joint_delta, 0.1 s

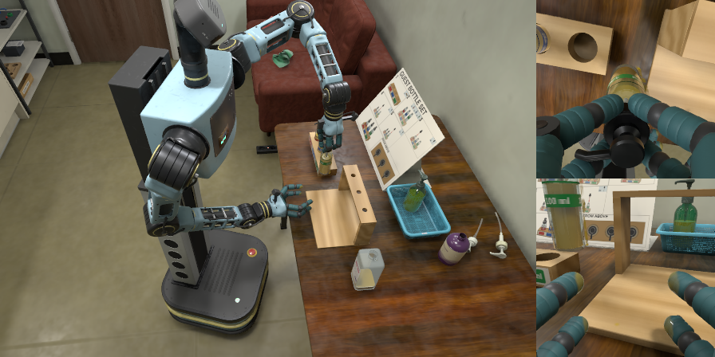R joints -25 0 -35 85 -12 23 87, 352 84 56, 80 61 -4, 61 -80 0, 59, tips 19 -37 131, 19 38 131, -19 38 131, -19 -37 131. L joints 110 57 -124 120 -89 70 -1, 405 220 197, 0 0 -100, 50 -87 0, 2, tips 19 9 130, 19 -9 130, -19 -12 131, -19 13 131. Torso joints 710. Base. Camera 426 -781 1132, -15 64 -75, 97 23 0

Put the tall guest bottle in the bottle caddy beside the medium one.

R499500500502500499500499t500500500i500500500m500500500r500500500 L503563497497488518796498t500494497i500510495m500514494r500486494 B500500500
